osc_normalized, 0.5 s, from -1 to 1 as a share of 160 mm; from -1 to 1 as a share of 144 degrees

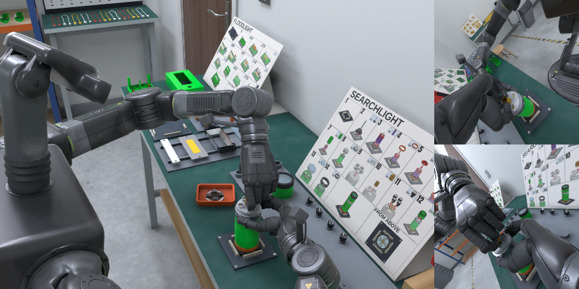R 465 -44 912, -41 88 -25, 91 42 0, 50, tips 16 15 124, 26 81 125, 7 80 125, -10 43 56, -22 41 51. L 466 -39 935, 1 0 -100, 45 89 0, 4, tips 17 -34 106, 19 -60 108, 6 -45 63, -10 -43 56, -22 -42 51. Base. Camera 33 -610 1533, 44 72 -53, 85 -52 0

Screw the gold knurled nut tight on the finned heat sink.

[-0.001, 0.002, 0.001, 0.000, 0.000, 0.000, 0.26, 0.000, 0.000, 0.000, 0.000, 0.000, 0.000, 0.000, 0.000, 0.000, 0.000, 0.000, 0.000, 0.000, 0.000, 0.000, -0.005, 0.002, 0.011, 0.001, 0.000, -0.060, 0.87, -0.008, 0.048, 0.017, -0.007, -0.059, 0.020, 0.000, 0.000, 0.000, 0.000, 0.000, 0.000, 0.000, 0.000, 0.000, 0.000, 0.000, 0.000]
